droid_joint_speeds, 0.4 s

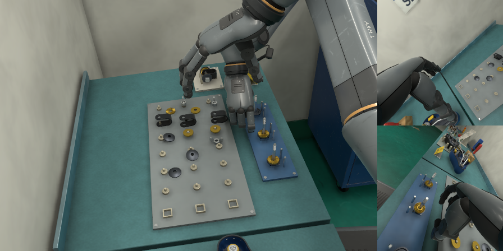R joints 28 63 -55 115 86 -51 -43, 428 -141 52, -8 -1 -100, 7 100 -2, 22, tips 17 19 108, 26 73 109, 6 44 75, -13 40 67. L joints 53 54 -40 137 49 -104 75, 497 92 369, 0 0 -100, -100 0 0, 96, tips 17 13 122, 29 -106 123, 6 -107 125, -18 -107 121. Torso joints 744. Camera 516 642 753, 7 -75 -66, -100 -1 -8

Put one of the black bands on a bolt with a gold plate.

[0.13, -0.09, 0.21, -0.59, 0.38, -0.13, -0.54, 0.76, 0.000, 0.000, 0.000, 0.000, 0.000, 0.000, 0.000, 0.000, 0.000, 0.000, 0.000, 0.000, -0.01, 0.01, 0.01, 0.00, 0.00, 0.00, 0.00, 0.00, 0.000, 0.000, 0.000, 0.000, 0.000, 0.000, 0.000, 0.000, 0.000, 0.000, 0.000, 0.000, 0.000]
